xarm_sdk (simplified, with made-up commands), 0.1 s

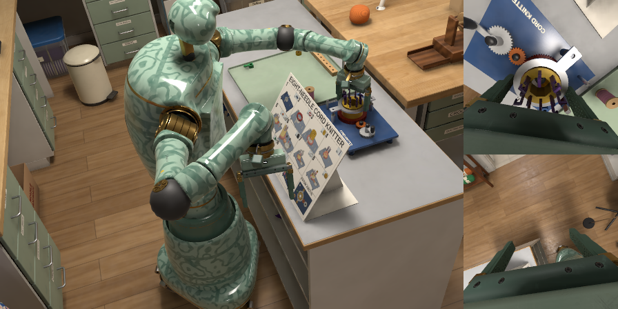R 345 -399 283, 10 -41 -91, -96 -26 1, 110. L 590 232 103, 0 0 -100, -81 58 0, 103. Base. Camera 482 -1248 1241, -18 71 -68, 98 13 -12
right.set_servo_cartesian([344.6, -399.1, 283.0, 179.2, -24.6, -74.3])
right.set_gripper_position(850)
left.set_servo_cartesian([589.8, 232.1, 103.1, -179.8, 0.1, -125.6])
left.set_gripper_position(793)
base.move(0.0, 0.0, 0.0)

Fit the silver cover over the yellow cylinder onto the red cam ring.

right.set_servo_cartesian([344.5, -399.0, 283.1, 179.2, -24.6, -74.3])
left.set_servo_cartesian([590.2, 232.1, 98.9, -179.7, 0.2, -125.6])
left.set_gripper_position(730)
base.move(0.1, -0.1, 0.0)
